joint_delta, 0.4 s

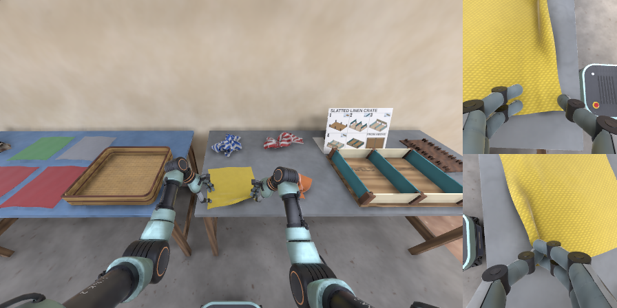R joints 18 -5 88 18 -90 7, 570 -114 51, 25 39 -89, 97 -10 23, 0, tips 0 -3 145, 12 -1 146, -12 4 147. L joints 29 -2 72 28 -99 6, 567 105 53, 0 -50 -87, -100 0 -1, 44, tips 0 31 145, 12 -30 146, -12 -30 146. Torso joints 725. Base. Head 0 42. Camera 136 0 714, 74 0 -67, 0 -100 0

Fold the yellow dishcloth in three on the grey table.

R515497543499445519500t500514493i500490494m500486494 L511499547505448529501t500500500i500500500m500500500 T465 B500500500
